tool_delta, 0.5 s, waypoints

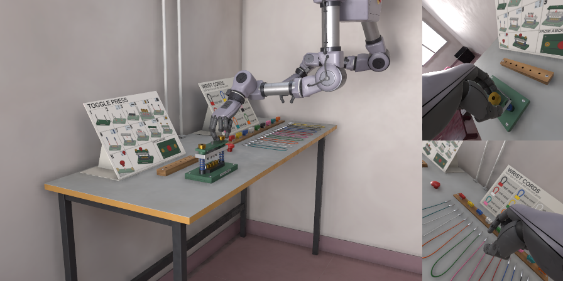R 378 313 2210, -3 99 -13, -97 0 25, 13, tips 15 27 125, 22 67 126, 5 43 74, -11 40 66, -27 38 59. L 37 366 1638, 0 100 2, 79 -1 62, 35, tips 15 -22 124, 23 -72 125, 5 -72 125, -11 -40 66, -27 -37 60. Base. Camera 496, 0 23 97, 100 0 0

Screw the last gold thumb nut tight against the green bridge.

R500500500500500500499t500500500i500500500m500500500r500500500l500500500 L500500499501500372499t500500500i500500500m500501500r500500500l500499499 B500500500
